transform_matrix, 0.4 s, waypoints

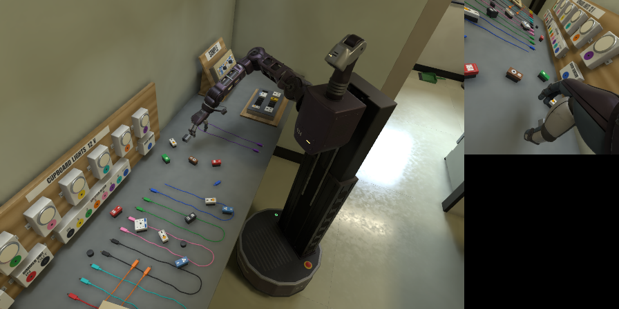R 408 -388 92, 0 0 -100, 97 25 0, 56, tips 12 5 105, 20 74 105, 5 74 105, -8 34 56, -18 33 51. Base. Camera 798 639 1026, -36 -62 -70, -91 41 10
matrix: -0.250 0.968 -0.001 0.408 0.968 0.250 -0.004 -0.388 -0.004 -0.002 -1.000 0.092; gripper: 0.056; thumb: 0.012 0.005 0.105; index: 0.020 0.074 0.105; middle: 0.005 0.074 0.105; ring: -0.008 0.034 0.056; little: -0.018 0.033 0.051
base: 0.000 0.000 0.000

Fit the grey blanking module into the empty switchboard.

matrix: -0.424 0.886 0.188 0.418 0.810 0.464 -0.359 -0.406 -0.405 0.000 -0.914 0.082; gripper: 0.059; thumb: 0.012 0.003 0.105; index: 0.020 0.076 0.105; middle: 0.005 0.076 0.105; ring: -0.009 0.034 0.055; little: -0.017 0.033 0.050
